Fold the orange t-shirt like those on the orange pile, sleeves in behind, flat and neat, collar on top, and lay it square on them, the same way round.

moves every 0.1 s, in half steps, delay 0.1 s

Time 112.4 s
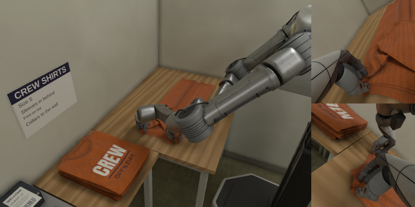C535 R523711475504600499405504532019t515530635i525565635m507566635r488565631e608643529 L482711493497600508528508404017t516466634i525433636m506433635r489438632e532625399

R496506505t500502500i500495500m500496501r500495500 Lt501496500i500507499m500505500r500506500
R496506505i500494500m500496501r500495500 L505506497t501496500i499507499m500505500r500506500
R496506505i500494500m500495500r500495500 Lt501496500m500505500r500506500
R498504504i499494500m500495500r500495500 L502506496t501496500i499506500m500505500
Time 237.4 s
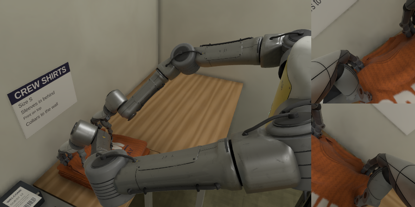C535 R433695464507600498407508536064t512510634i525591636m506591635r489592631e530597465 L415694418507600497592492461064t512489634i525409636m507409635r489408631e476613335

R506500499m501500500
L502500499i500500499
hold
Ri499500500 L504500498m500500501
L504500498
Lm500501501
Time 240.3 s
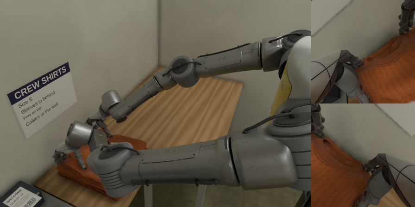C535 R428697466507600498407507536103t509489633i525613635m506612635r489613631e528605453 L410697420507600497592492461104t509511633i525388635m507387635r488387631e479614342

R511500499
hold
Rm500502500
Rt500501500
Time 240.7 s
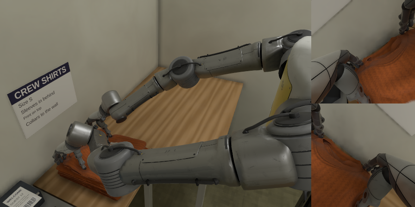C535 R427697466507600498407507536103t509490633i525613635m507613635r489613631e528605452 L410697420507600497592492461104t509510633i525388635m507387635r488387631e479614342

L504498500
hold
Rt500501500
Rt500502500m500500501 Lt500499500
hold
Rt500502500
Rt500503501m500499501 L504498498
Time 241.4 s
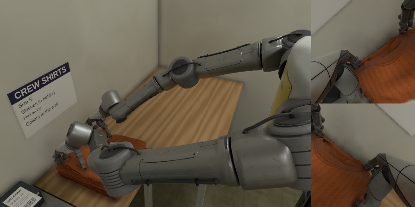C535 R427697466507600498407507536103t509492632i525613635m507614635r489613631e528605452 L410697420507600497592492460104t509510633i525388635m507387635r488387631e479614342

hold
Rm500498500
hold
Rm499497500
hold
R512492497 L504492498
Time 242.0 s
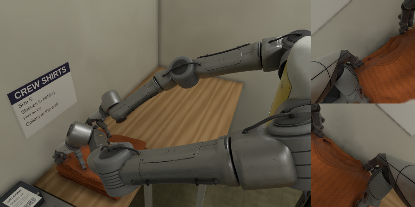C535 R427697466507600498407507536103t509493633i525613635m506614635r489613631e528605452 L410697420507600497592492460104t509510633i525388635m507387635r488387631e479614342

R513482498m500497501 L504482498
R513468498 L504468498t500501500
R511454499t500499500m501500500 L504458498
R510448497t499497500m500501500 L504452500
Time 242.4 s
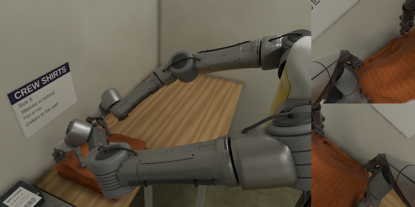C535 R428692466507600498407508536102t509494633i525613635m506611636r489613631e528598459 L410692420507600497592492460104t509511633i525388635m507387635r488387631e477611339

R510448497499500503500t499496499m500501499 L505454496501500502500
R511452499500498504500t500498500 L505456496502500504500
R510456502501498506500t500499500e503464525 L504458494503500505500
R511460499501498506500 L504460494503500505500
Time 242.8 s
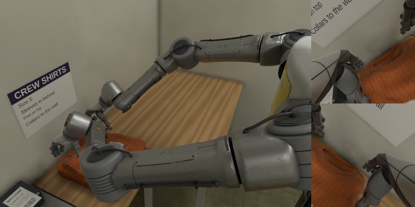C535 R429683466504600498407504536103t509490633i525613635m506612635r489613631e530588467 L410682419504600498592495461104t509511633i525388635m507387635r488387631e474607334

R513460498501498506500 L505464491503500505500
R513466500500498504500 L505468491503500505500e491486487
R510476502501498502500 L504476494
R509486500 L503484496501500502500
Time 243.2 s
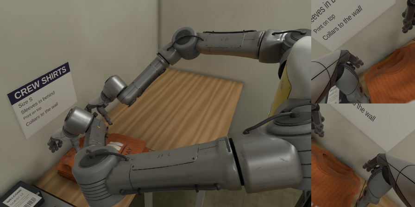C535 R430676467501600500406501535103t509490633i525613635m506612635r489613631e532583473 L410676418500600500592499461104t509511633i525388635m507387635r488387631e472604329

hold
hold
hold
R504498500499500503500
R506498499t500502500i500498500m500497500r500498500 L505498497t500498501i500501501m500502500r500502500
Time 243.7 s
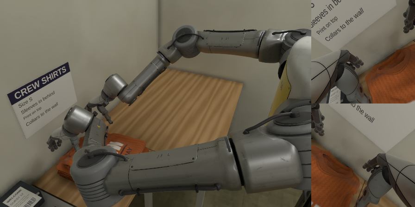C535 R430675466501600499406501534103t509490633i525613635m506612635r489613631e533582474 L410675418500600500592500461104t509511633i525388635m507387635r488387631e472604328

R515498495501500502500t501505501i500495501m500494501r500495500 L514496493501500502500t501495501i500505501m500506500r500505500
R528496489502502504500t501508500i500492500m500491500r500492500 L526494489503500505500t501492501i500508500m500509500r500508500
R543494479504502507500t502510501i500491500m500490500r500490500 L542494482504500507500t502490500i500509500m500510500r500510500
R557494472504502509500i500490500m500489500r500490500e524500535 L557494476504500509500t502490500i500510500m500510500r500511500
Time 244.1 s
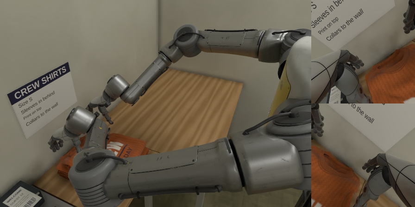C535 R434675465498600500406498535093t510495634i525605636m506605635r489606631e536582479 L414675417498600501592503461092t510504634i524395636m506394635r489394631e472606322

R566496467504504509500i500490500m500489500r500489500 L568494471504500509500t502490500i500510500m500510500r500511500
R572496465503504512500t501502498i500489500m500489500r500489500 L574496470505502511500t502490500i500510500m500511500r500511500
R574500464503504512500t501505499i500489500m500489500r500489500 L574500470505502511500t502490500i500510500m500511500r500510500e510520453
R575502466503504512500t501509500i500489500m500489500r500490500 L574500468505500511500t502489500i500510500m500511500r500510500e510518457
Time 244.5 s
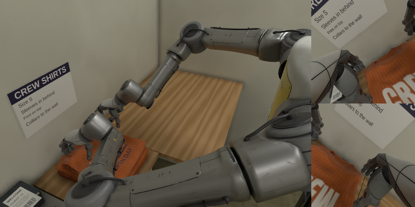C535 R447674458490599504408489537071t511503634i525592635m506591635r489592631e544583488 L427674411489599505591512460066t512491634i524408636m506408635r489408631e474610310

R575502466505504511500t502510500i500490500m500489500r500490500 L574500468503500512500t502490500i500511500m500511500r500511500
R575502468505502511500t502511500i500495500m500495500r500495500e526520521 L574504468503500512500t501491500i500505500m500505500r500505500
R575506468503500512500t502511500i500495500m500497500r500495500e524522517 L574508468505500511500t500498500i500505500m500505500r500505500
R574512468503500512500t500501500i500499500r500497500e521530512 L574514470504500509500t500498500
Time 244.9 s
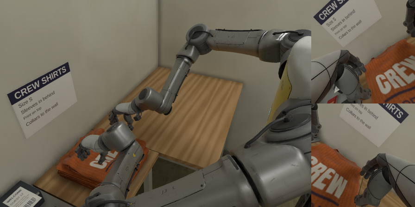C535 R462674451480598508410479539048t513515634i525581636m506580635r489582632e550587493 L442674404480598509590521461044t514479634i524419636m506419635r489419631e477615301

R575520468504500509500t500509499i500492499m500495499e519538506 L574518468503500510500t500499500m500501500
R574524468504500509500t500501500i500499500m500499500e517542503 L572522469503500512500t501487498i500508499m500503499
R568526471504500509500t501504500e516542501 L566524472505500511500t500499500i500501500m500501500
R563526474504500509500t500506500i500498500m500499500e514544497 L559524475504500509500t500501500
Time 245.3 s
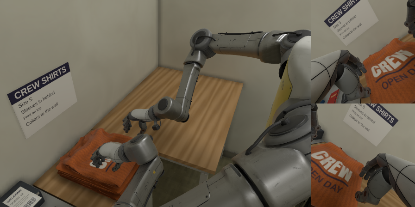C535 R477678445473596511412471538039t514521634i525576635m506577635r489579631e555595495 L457678398473595512587530462033t515473633i524425635m506422635r489421631e483623295

R548520481505500506500t501518497i499490498m500495499e512536497 L546520480503500505500
R533516486504500505500t500501500i500501500m500501500e507526496 L533514486500500504500
R516508492t499495501e503514496 L517508494
Re499504498
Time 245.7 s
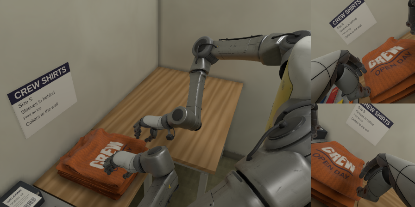C535 R485682441468594514414465537029t515530633i524574635m506576635r489579631e557601494 L465682394468594514586535463038t514477634i524422636m506422635r489421631e486627292

R503500501 L502500499500500500500
hold
hold
hold
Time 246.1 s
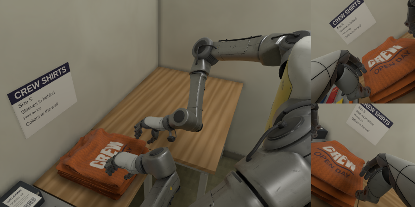C535 R486682441468594514414465537038t514523634i525578635m506578635r489579631e557601494 L465682394468594514586535463038t514477634i524422636m506422635r489421631e486628292

R502498499 L500498500
hold
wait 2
Rt500497500i500503500m500503500r500503500 L502498499501500502500t499504500i500496500m500496500r500496500
R504500498500500504500t499495500i500506500m500506500r500505500 L504500498502500504500t499505500i500494500m500494500r500495500
